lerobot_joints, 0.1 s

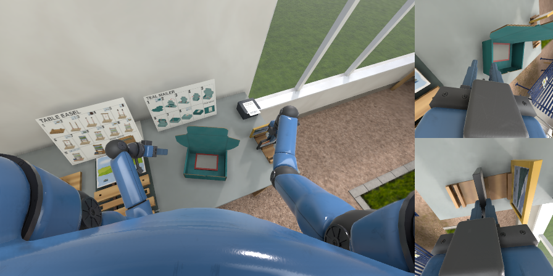R joints 13 26 68 0 -95 -127, 578 -333 99, 0 1 -100, 91 41 0, 12. L joints 30 -8 119 39 -103 -25, 415 249 180, 36 -50 -78, -22 -86 45, 30. Torso joints 778. Base. Camera 96 5 887, 50 3 -86, 7 -100 0
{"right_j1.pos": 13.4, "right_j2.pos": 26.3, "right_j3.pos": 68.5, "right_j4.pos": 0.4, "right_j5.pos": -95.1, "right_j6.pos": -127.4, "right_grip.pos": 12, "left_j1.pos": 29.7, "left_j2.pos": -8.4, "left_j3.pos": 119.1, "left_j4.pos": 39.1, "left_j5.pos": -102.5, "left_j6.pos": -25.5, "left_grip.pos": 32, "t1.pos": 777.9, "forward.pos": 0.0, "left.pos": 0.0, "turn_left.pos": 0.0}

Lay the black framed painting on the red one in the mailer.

{"right_j1.pos": 13.5, "right_j2.pos": 26.3, "right_j3.pos": 68.1, "right_j4.pos": 0.3, "right_j5.pos": -94.8, "right_j6.pos": -127.4, "right_grip.pos": 0, "left_j1.pos": 29.6, "left_j2.pos": -8.4, "left_j3.pos": 119.0, "left_j4.pos": 39.1, "left_j5.pos": -102.5, "left_j6.pos": -25.3, "left_grip.pos": 32, "t1.pos": 777.6, "forward.pos": -0.1, "left.pos": 0.1, "turn_left.pos": 0.0}
